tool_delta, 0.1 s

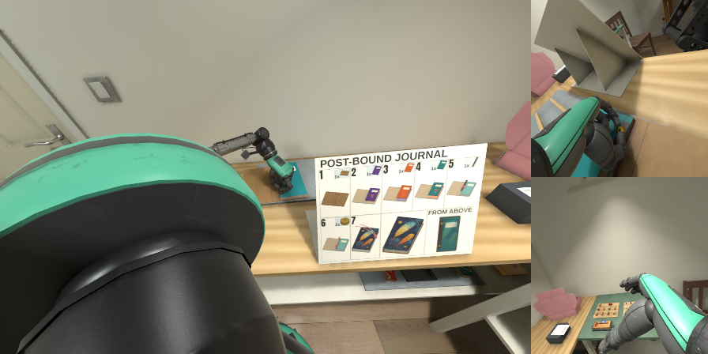R 513 -37 -268, 34 60 73, 94 -24 -24, 96, tips 15 -12 123, 21 106 124, 4 106 125, -13 107 122, -28 104 102. L 21 501 493, -2 99 -15, -80 8 60, 3, tips 18 -33 106, 19 -59 108, 7 -45 63, -10 -42 56, -22 -42 51. Base. Head 58 38. Camera 531, -6 65 75, 100 8 0

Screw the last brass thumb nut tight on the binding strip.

R500499499500500500500 L501501499500500499502t500502500i500498500m500500500r500501500l500500500 B500500500 E499500
